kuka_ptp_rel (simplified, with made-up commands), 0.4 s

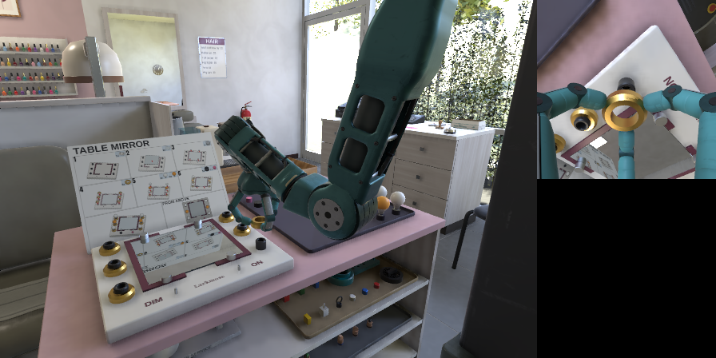R joints -19 8 109 -43 -109 -111, 422 40 91, 0 0 -100, -37 93 0, 43, tips 0 -32 138, 25 14 136, -25 14 137. Torso joints 790. Base. Camera -177 359 427, 82 -48 -30, -51 -86 -2

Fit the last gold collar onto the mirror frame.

PTP_REL {A1 -0.23, A2 -1.06, A3 -3.57, A4 0.93, A5 3.28, A6 3.41}
GRIP(28.4)
